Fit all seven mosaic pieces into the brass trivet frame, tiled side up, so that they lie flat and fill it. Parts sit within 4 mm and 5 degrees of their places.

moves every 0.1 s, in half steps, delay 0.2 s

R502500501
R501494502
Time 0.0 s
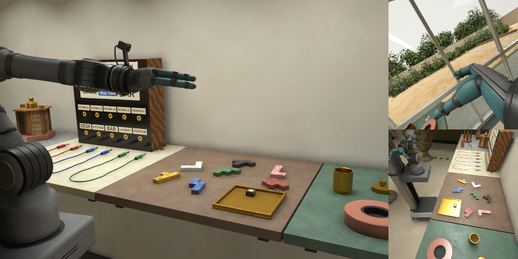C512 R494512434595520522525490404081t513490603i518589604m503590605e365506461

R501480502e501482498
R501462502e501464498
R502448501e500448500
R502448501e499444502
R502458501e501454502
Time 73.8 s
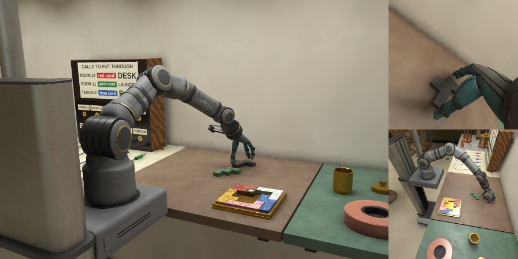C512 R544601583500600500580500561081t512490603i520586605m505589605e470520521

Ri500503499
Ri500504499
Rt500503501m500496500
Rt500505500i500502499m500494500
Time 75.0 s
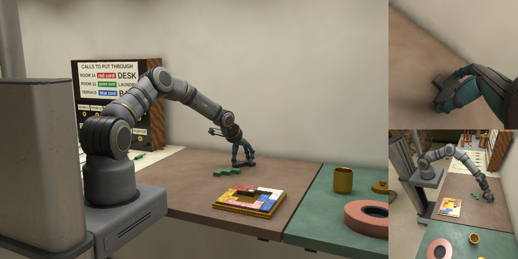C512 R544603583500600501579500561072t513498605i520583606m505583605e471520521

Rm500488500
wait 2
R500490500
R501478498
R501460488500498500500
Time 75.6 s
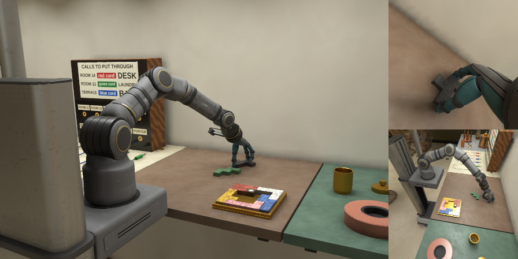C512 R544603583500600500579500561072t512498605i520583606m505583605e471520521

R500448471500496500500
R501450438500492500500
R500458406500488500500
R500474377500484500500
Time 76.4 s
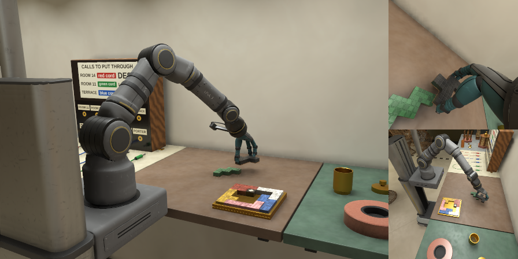C512 R544593558500600500572500570072t512498605i520583606m505583605e476501500

R497498353500480500500e520470375
R499496354500480500500
R499498352499480502500
R499500352499478502500
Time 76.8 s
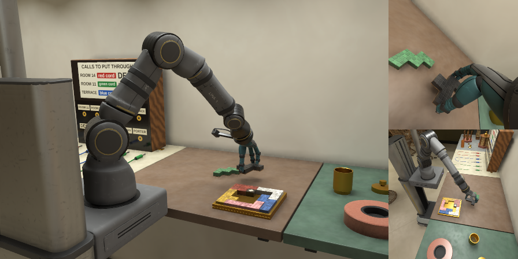C512 R544593534500600500563500578072t512498605i520583606m505583605e480495479

R499502354499478502500
R499506366500480500500
R499510383500484500500
R500512415500488500500
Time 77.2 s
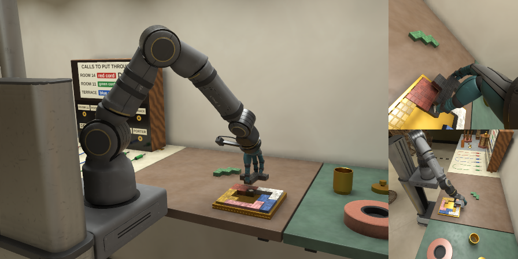C512 R543593509500600500553500585072t512498605i520583606m505583605e479493464

R499510446
R501506475499496502500
hold
hold
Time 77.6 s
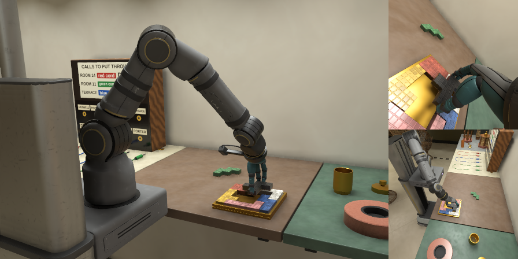C512 R543595498500600501548500588072t512498605i520583606m505583605e479494459

hold
hold
Rt502521501
hold
R499498502
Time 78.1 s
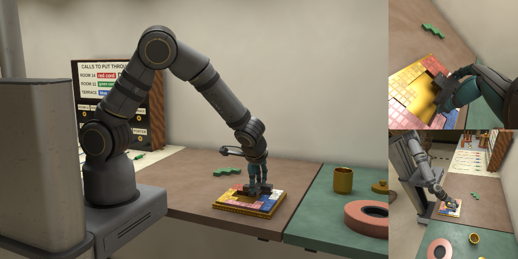C512 R543595498499600500548500588072t513498605i520583606m505582605e479494459

hold
hold
R499502502
R501506502502500501500
R501508502
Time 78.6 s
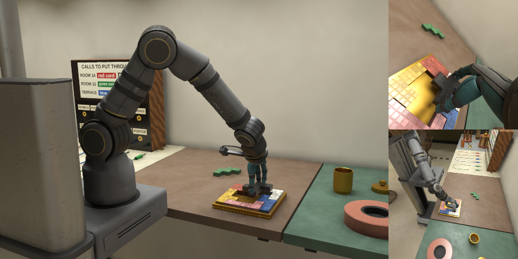C512 R543595498499600500548500588072t514498605i520583606m505582605e479494459

R502508501
R500508500t499521501
R500508500
R499510502
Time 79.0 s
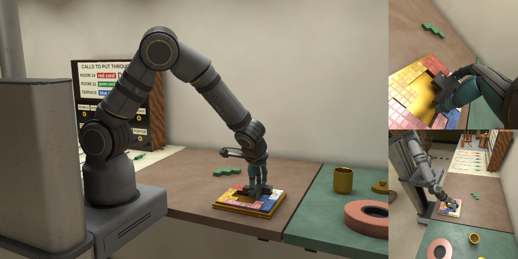C512 R543597498499600501548499588072t513498605i520583606m505582605e480495458

R499510502
R499508502
R500508500
hold
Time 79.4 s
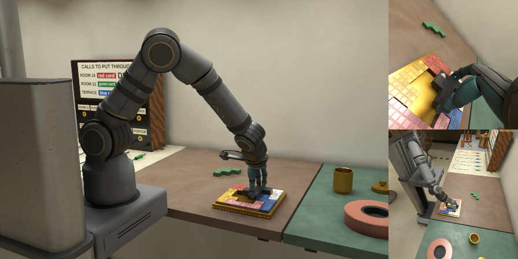C512 R543599498499600501548499588072t513498605i520583606m505582605e481496457

hold
hold
R499500502
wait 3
Rt501516501i499494501m500491500
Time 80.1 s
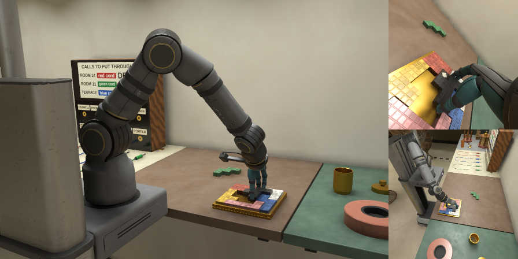C512 R543599498499600501548499588072t513498605i520583606m505582605e482496457

Rt500505500i500498500m500497500
Rt500499500i500501500m500501500
Rt500499500
Rt500499500i500502500m500502500
Rt500499500m500502500
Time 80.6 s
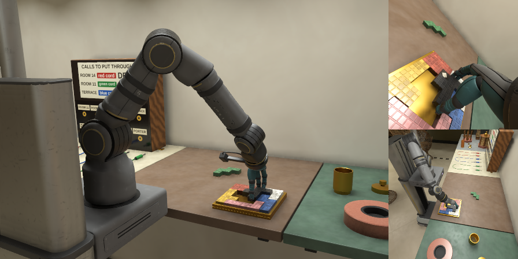C512 R543599498499600501548499588076t513496605i520585606m505584605e482496457

Rt500497500m500503500
Rt500497500
Rt500498499i500502499
Rm500501500
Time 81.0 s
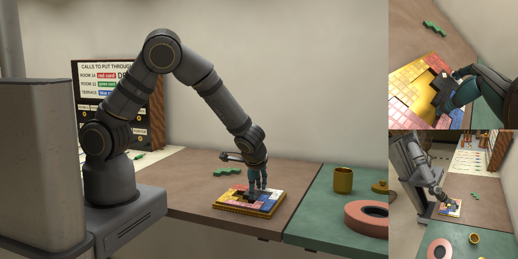C512 R543599498499600501548499588079t512494605i520585606m505586605e482496457

Rt500499500
Rt500499500
Rt500499500
hold
